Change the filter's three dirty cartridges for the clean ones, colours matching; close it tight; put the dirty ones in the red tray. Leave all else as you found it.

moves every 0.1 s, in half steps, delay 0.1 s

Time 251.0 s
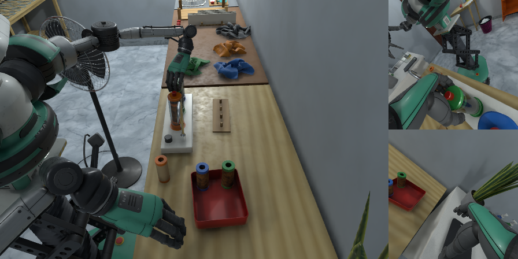C542 R474626319499600500600501500096t515488623i521606624m504606625r487607622l472604602e394596256 L475655502500600500551500586068t516495625i521411626m504413626r487415622l472413609e413598500

L498500499500412500500t500499500
L497500501500390500500l500499500
L497500501501384498500
L497498501501384498500l499498500
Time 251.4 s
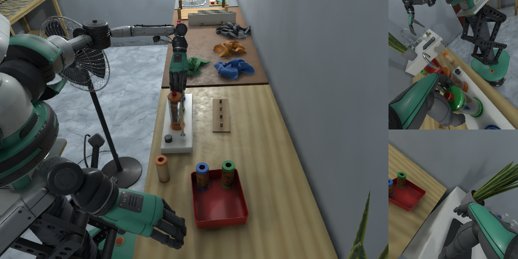C542 R474626319499600500600501500096t515488623i521606624m504606625r487607622l472604602e394596256 L475655501499600501501499600068t515495625i521412625m504411625r487411621l473411609e400598506

L498496499501386498500
L501498498499392497500
L501498498499396497500
L498500499501404498500e437486501
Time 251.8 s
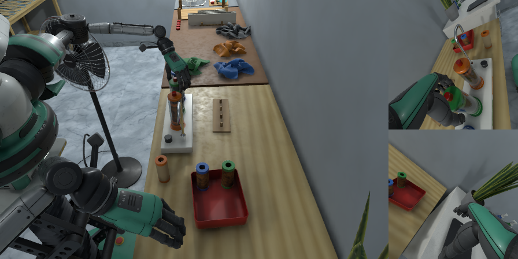C542 R474626319499600500600501500096t515488623i521606624m504606625r487607622l472604602e394596256 L475655502499600501421499562068t515495625i521412625m504411625r487411621l472411609e375592510

L499498497501412498500
L501498498501418498500
L501498498501420498500
L501498498501418498500
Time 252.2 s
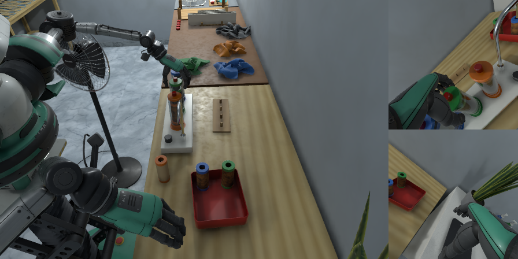C542 R474626319499600500600501500096t515488623i521606624m504606625r487607622l472604602e394596256 L475655502499600500401499510068t515495625i521412625m504411625r487411621l472411609e369590510

L502498501500414500500
L502498501500404500500
L502500501503392499500
L502500501503386499500
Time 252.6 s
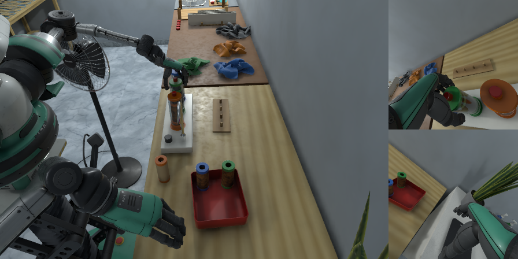C542 R473626319499600500600501500096t515488623i521606624m504606625r487607622l472604602e394596256 L475655501500600499419499441068t515495625i521412625m504411625r487411621l472411609e376592510

L502498501502386501500t500498499i500505500m500503500r500504500l500502500
L502498501502386501500t500493499i500507500m500505500r500505500l500503500e603524485
L500500500501384503500t500496499r500505500l500502500
L500496500503384504500t499494500i500505500m500505500r500505500l499499499
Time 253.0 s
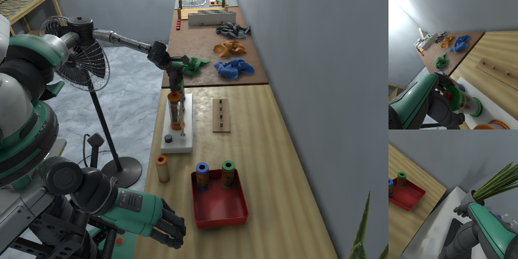C542 R474626319499600500600501500096t515488623i521606624m504606625r487607622l472604602e394596256 L475655501501600499478499402062t516492624i521416625m504414625r487414621l473415610e390597509

L496500498503396504500m500505500r500504500l499497498
L499500497501438503500t500494500i500503500m500501500r500506500l499500498
L499500497499478502500t502477497i499512499m500504499l499503498
L496500498499496502500t504463491i499520497m501509498
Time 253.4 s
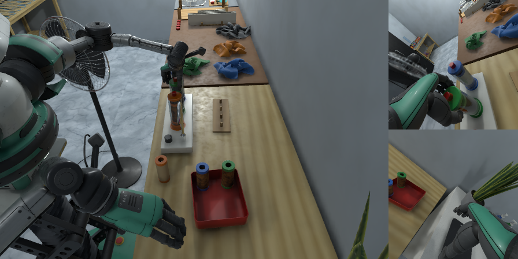C542 R474626319499600500600501500096t515488623i521606624m504606625r487607622l472604602e394596256 L475655502500600500546500411053t515487624i521419625m504418625r487421622l473418611e406600503

Lt505454484i499527494m501513497
Lt506445475i499534491m501517496
L497500501499510502500t505447476i499533491
L497500501499550502500t505449477i498535491m500519496r500504500l500504500
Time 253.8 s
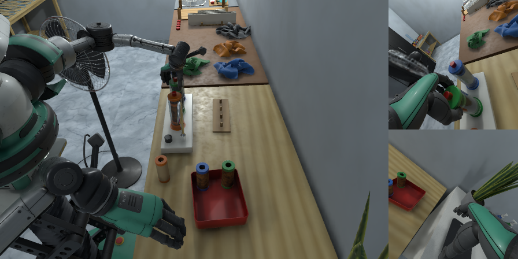C542 R474626319499600500600501500096t515488623i521606624m504606625r487607622l472604602e394596256 L475655501500600500546500411049t516482624i522419625m504418625r487423622l472420609e406600503

L496500503498592499500t504455482i498530493m500517496
L496502503498612499500t504463488i498525496m500514498
L496502503499614502500t502470492i499521497m501511498
L498502504499614502500t501478495i499516498m501508499
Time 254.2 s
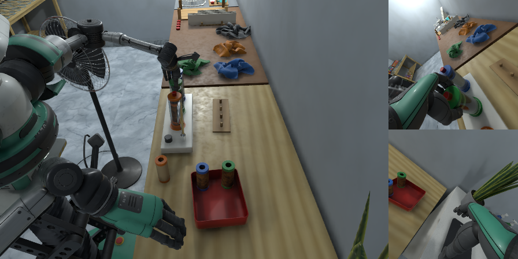C542 R473626319499600500600501500096t515488623i521606624m504606625r487607622l472604602e394596256 L475654501500600500484500401049t516483624i521419625m503419625r487426622l472424609e390596509

L498502504499616502500t499486498i500512499m501506499
L499502502498616499500t499489498i500509499m501504499
L499502502498614499500t499489498
L497502501498602499500t500482497i499512499m501505500
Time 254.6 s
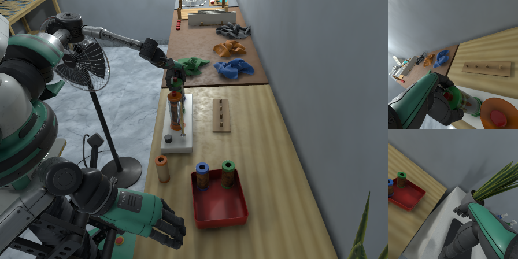C542 R473626319499600500600501500096t515488623i521606624m504606625r487607622l472604602e394596256 L475654501499600500417499445051t516486624i521420625m504420625r487427622l472424609e372591510

L499502502498590499500t501470494i499517498m500508499e474500499
L499502502497584501500t503456486i499525495m500513498
L501502503497582501500t503454484i499527494m500513497
L501502503498582499500t503456485i499526494l500501500
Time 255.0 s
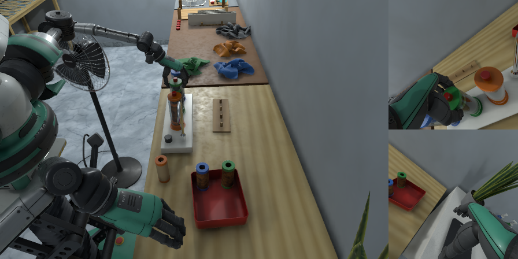C542 R473626319499600500600501500096t515488623i521606624m504606625r487607622l472604602e394596256 L475654501499600500400499507049t516485624i521420625m503420625r487427622l472424609e369591510

L502502501498586499500t502459487i499525495
L504502502498594499500t501465490i499521496m501511498
L504502502498602499500t500472493i499517497m501508498
L504500500498608499500t499479496i499514498m501506499
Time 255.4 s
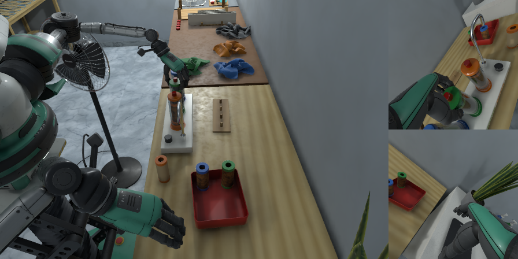C542 R473626319499600500600501500096t515488623i521606624m504606625r487607622l472604602e394596256 L474654502500600500424500565049t516485625i521420625m503420625r487427622l472425609e379593510

L504500500500612500500t499484497i500511498m501505499
L504500500500616500500t498485498i500510499
L504500500499616502500t498483498i499511499
L505498498499616502500t499475495i499515498m500507499e610510456
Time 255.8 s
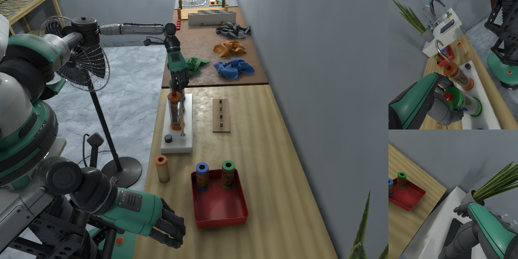C542 R473626319499600500600501500096t515488623i521606624m504606625r487607622l472604602e394596256 L475655502500600501484499599051t516486624i522420625m504420625r487427622l472425609e395597508

L505498498497602501500t499481497i499511499m500505499
L505498498497562501500t500496500i500502500m500501500
L504498497500524500500t500501500i500499500m500499500r500499500l500499500
Lt499502500i500499500m500498500r500498500l500498500
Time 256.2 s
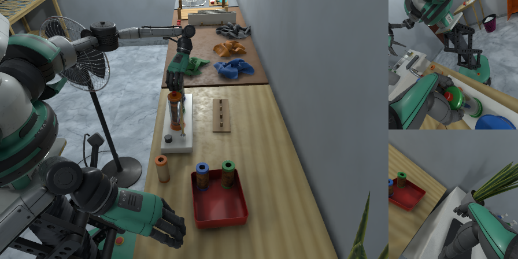C542 R474626319499600500600501500096t515488623i521606624m504606625r487607622l472604602e394596256 L475655502500600500549501587051t517486625i522420626m504419625r487427622l472425609e412599500

Lt499502500i500498500m500498500r500497500l500497500
Lt499502500i500498500m500497500r500497500l500497500
L501498498t499508500i500493500m500494500r500491500l500491500
Lm500494500r500487500l501489500
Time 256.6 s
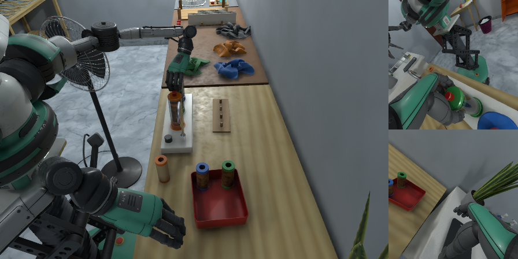C542 R474626319499600500600501500096t515488623i521606624m504606625r487607622l472604602e394596256 L475655502500600500551500586058t517489625i522417626m504416625r487423622l472422609e413599500

Lt499505500i499496500m500496500
Lm500499500
L500500500500468500500
L500502500500422500500t499499500
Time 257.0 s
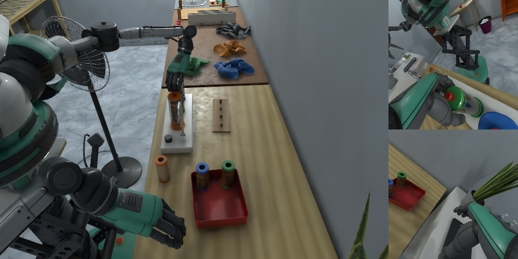C542 R474626319499600500600501500096t515488623i521606624m504606625r487607622l472604602e394596256 L475655501500600500551500586069t516496625i521412626m504411625r487411622l473411609e413599500

L497502501500394500500
L496498503501386498500
L497498501501384498500
L498498499501384498500
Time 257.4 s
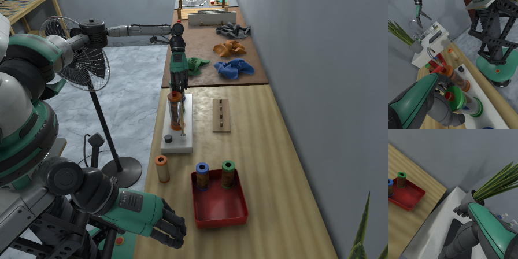C542 R474626319499600500600501500096t515488623i521606624m504606625r487607622l472604602e394596256 L475655502499600501487499599068t515495625i521412626m504412625r487411622l473411609e397597507

L499498497501390498500
L499500497501396498500e414480507
L500500500499402497500
L500500500499410497500
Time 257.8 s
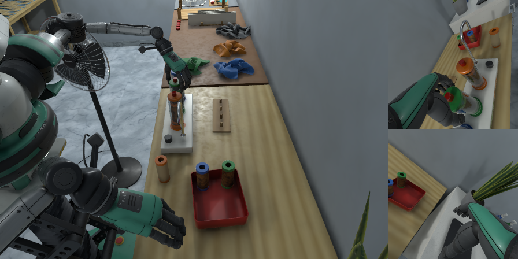C542 R474626319499600500600501500096t515488623i521606624m504606625r487607622l472604602e394596256 L475655502499600501420498560068t515495625i521412626m504412625r487411622l473411609e376592510

L500496500501416498500
L499500497501418498500e480494499
L501498498501418498500
L503498499501418498500
